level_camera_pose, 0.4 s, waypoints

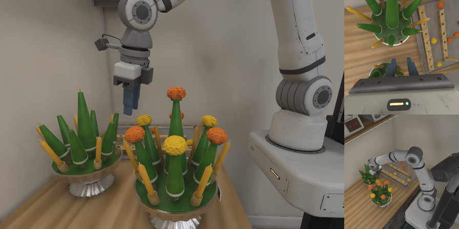R -109 104 455, -16 97 20, 20 -17 96, 30. Base. Camera 1156, 0 26 96, 100 0 0
R473526364484597520520483596030 B500500500

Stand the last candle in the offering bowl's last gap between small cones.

R487533396494599513523489597030
